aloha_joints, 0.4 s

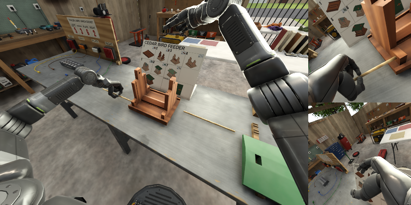R joints 100 -1 -46 43 73 -53 60, 696 124 381, 1 90 -43, 100 -2 0, 54, tips 15 12 125, 24 81 125, 6 81 125, -10 40 66, -22 39 59. L joints 62 69 -51 94 79 -60 9, 540 381 39, -3 -11 -99, -97 22 0, 0, tips 17 -36 106, 19 -53 108, 6 -45 63, -10 -43 56, -22 -42 51. Torso joints 230. Base. Head 16 40. Camera 125 26 479, 67 21 -71, 27 -96 -3
[1.074, 1.200, -0.897, 1.634, 1.382, -1.040, 0.159, 0.00, 0.017, -0.036, 0.106, 0.019, -0.053, 0.108, 0.006, -0.045, 0.063, -0.010, -0.043, 0.056, -0.022, -0.042, 0.051, 1.746, -0.022, -0.804, 0.746, 1.270, -0.926, 1.051, 0.56, 0.015, 0.012, 0.125, 0.024, 0.081, 0.125, 0.006, 0.081, 0.125, -0.010, 0.040, 0.066, -0.022, 0.039, 0.059, 0.230, 0.000, 0.000, 0.000, 0.273, 0.695]

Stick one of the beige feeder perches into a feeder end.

[1.062, 1.180, -0.907, 1.778, 1.275, -1.054, 0.351, 0.00, 0.018, -0.042, 0.104, 0.020, -0.046, 0.104, 0.006, -0.045, 0.063, -0.010, -0.043, 0.056, -0.021, -0.041, 0.051, 1.746, -0.022, -0.804, 0.746, 1.270, -0.926, 1.050, 0.56, 0.015, 0.012, 0.125, 0.024, 0.081, 0.125, 0.006, 0.081, 0.125, -0.010, 0.041, 0.066, -0.021, 0.040, 0.058, 0.230, 0.000, 0.000, 0.000, 0.273, 0.695]
